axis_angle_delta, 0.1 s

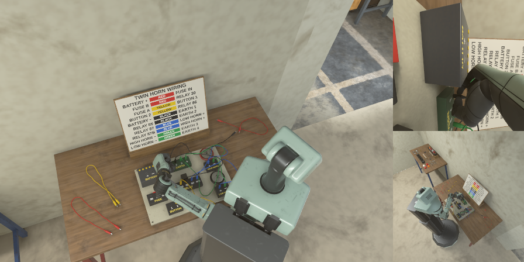R 245 508 55, 74 -16 -66, 25 97 5, 2, tips 22 41 129, 24 69 132, 8 54 76, -13 51 67. Base. Camera -411 11 1574, 49 26 -83, 51 -86 3

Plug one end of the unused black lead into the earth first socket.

position: -0.6 0.2 1.0; rotation: 0.65 0.76 0.00 0.7; gripper: 1.3; thumb: 0.1 -0.7 0.0; index: -0.1 1.0 -0.2; middle: 0.0 -0.1 0.7; ring: 0.0 -0.3 0.8
base: 0.0 0.0 0.0
